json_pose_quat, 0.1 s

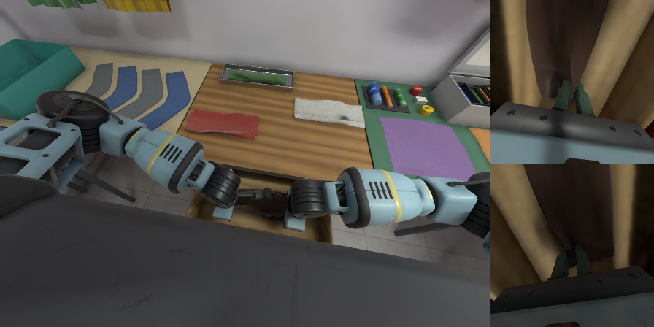R 347 -105 681, 7 -2 -100, 100 -3 7, 14. L 340 89 682, 7 0 -100, -100 1 -7, 14. Base. Head 10 60. Camera 196 12 1241, 49 9 -87, 17 -98 0
{"right": {"position": [0.347, -0.105, 0.681], "rotation": [0.031, 0.716, 0.697, 0.020], "gripper": 0.014}, "left": {"position": [0.340, 0.089, 0.682], "rotation": [0.025, -0.702, 0.712, -0.023], "gripper": 0.014}, "base": [0.000, 0.000, 0.000], "head": [0.174, 1.048]}

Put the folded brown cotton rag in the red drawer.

{"right": {"position": [0.342, -0.105, 0.679], "rotation": [0.030, 0.717, 0.697, 0.018], "gripper": 0.019}, "left": {"position": [0.335, 0.089, 0.680], "rotation": [0.024, -0.702, 0.712, -0.023], "gripper": 0.019}}
